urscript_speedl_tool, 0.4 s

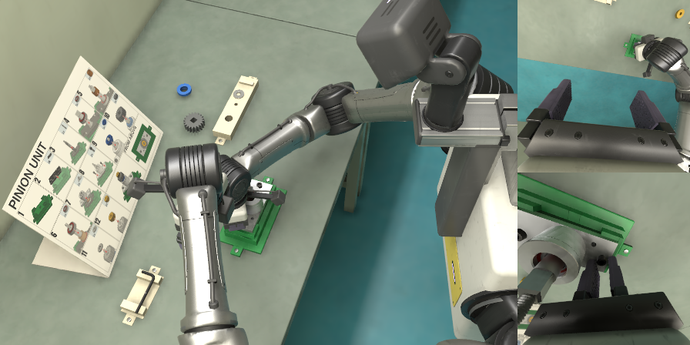R -131 1214 689, 0 100 0, 16 0 -99, 18. L -143 886 500, -4 100 8, 34 -6 94, 94. Base. Camera 1285, -5 83 56, 100 6 0

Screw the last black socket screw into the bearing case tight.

speedl(in_tool([0.011, 0.026, 0.000, 0.00, 0.00, -2.03]), a=5) # right
rq_move(206) # right
speedl(in_tool([0.000, 0.000, 0.000, 0.00, 0.00, 0.00]), a=5) # left
rq_move(0) # left
set_base([0.000, 0.000, 0.000])
